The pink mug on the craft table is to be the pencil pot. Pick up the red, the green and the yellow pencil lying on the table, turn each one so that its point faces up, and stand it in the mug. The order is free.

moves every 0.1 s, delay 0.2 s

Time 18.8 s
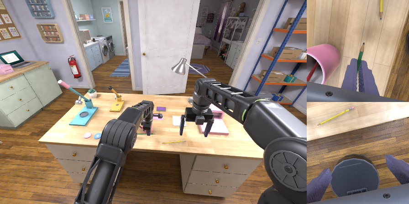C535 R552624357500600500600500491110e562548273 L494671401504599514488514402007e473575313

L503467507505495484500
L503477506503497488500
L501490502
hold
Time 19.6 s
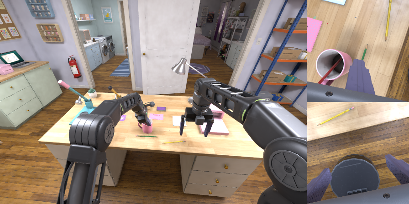C535 R552625357500600500600500491110e562548273 L495654404530592524503524403000e460565308

L502511500497501507536
L505524501495502510500
L507535501494502511500
L509541502494502512500
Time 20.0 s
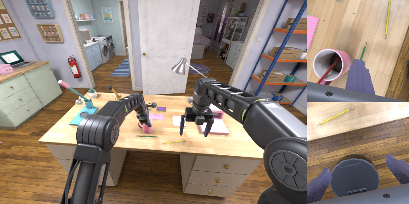C535 R552624357500600500600500491110e562548273 L496658404523595520500521402000e463567310

L508540503495502511500
L506530503495502509500
L503519503496501507500
L501509501498500504500
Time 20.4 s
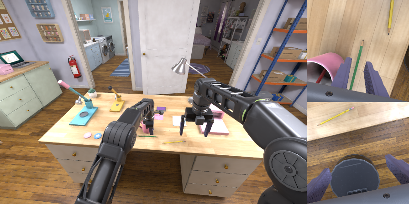C535 R552625357500600500600500491110e562548273 L499675405508599510494511401032e473582318

hold
hold
L500507499497501501500
L500515499494501502500
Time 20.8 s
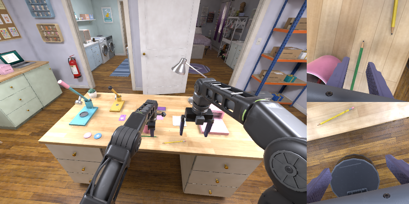C535 R552624357500600500600500491110e562548273 L500679406502600507494508400036e477592321

L500519499495500502500
L500516499497500501464
L499511498499500500500
L499507498
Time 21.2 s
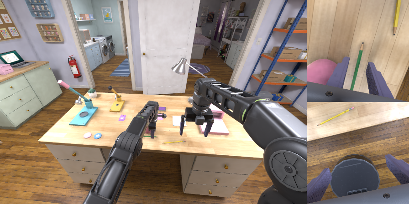C535 R552625357500600500600500491110e562548273 L500685406500600501493501400036e477603324

L500503499
hold
hold
hold
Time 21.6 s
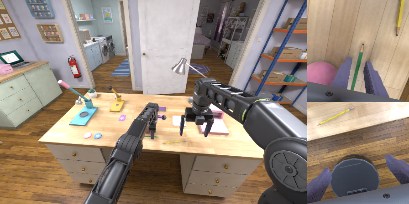C535 R552624357500600500600500491110e562548273 L500688406500600500493500400022e477607325

L499499498
hold
hold
hold
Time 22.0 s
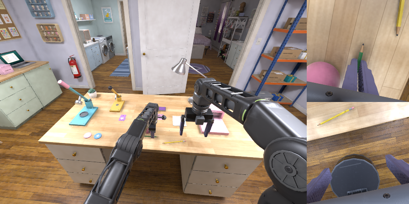C535 R552624357500600500600500491110e562548273 L500688406500600500493500400005e477607325

L499487497502498496500
L498474494504496491500
L499462494505495487500
L500457496506494485500e480451484
L501455501506493484500
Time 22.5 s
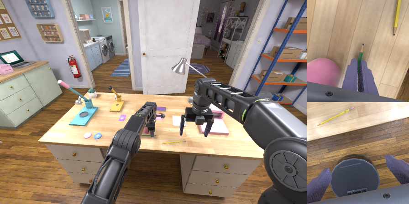C535 R552625357500600500600500491110e562548273 L500683405506600503496504400005e475595323

L502456505505493483500
L503458510505493483500
L504460513505493483500
L505462514504494482500
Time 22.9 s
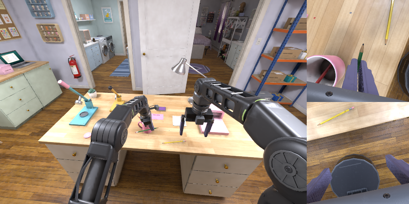C535 R552624357500600500600500491110e562548273 L501664406529595514508512401005e465576317

L506465516504494482500
L506468518504494482500
L506469518504495482500
L506472518503495482500
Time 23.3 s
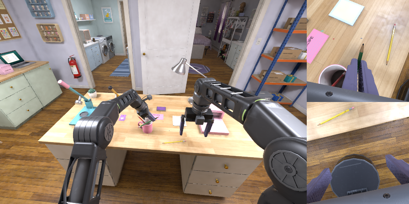C535 R552624357500600500600500491110e562548273 L503648413550583524521515403005e455572315

L506476518503495482500
L506480516503495481500
L505482514503495481500
L504486511502496481500
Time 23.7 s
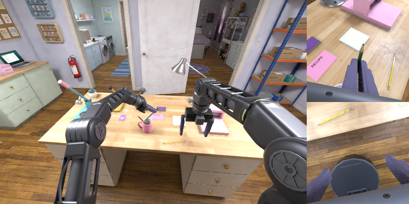C535 R552624357500600500600500491110e562548273 L506636421568566532532512406005e448575317

L504489508502497482500
L502493504502498485500e489510504
L501496501501498488500
hold
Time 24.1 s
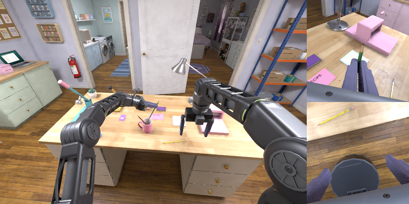C535 R552624357500600500600500491110e562548273 L508629427581544538540504409005e441580319

L500499499500500498500
hold
hold
hold
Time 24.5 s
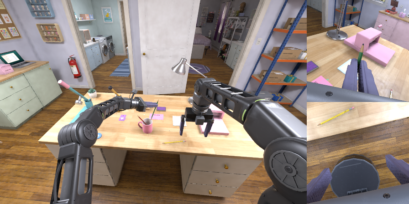C535 R552624357500600500600500491110e563548273 L508629427585534540542500409005e439582319

hold
L501500498
hold
L501499499
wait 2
L498501498
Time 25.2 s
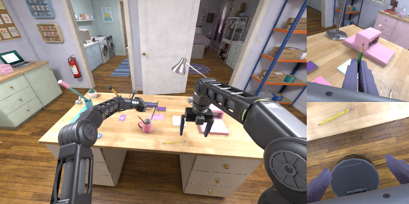C535 R552624357500600500600500491110e562548273 L508629427585534539542500409005e439582319

L495506496
L491522494
L488538493
L487543493
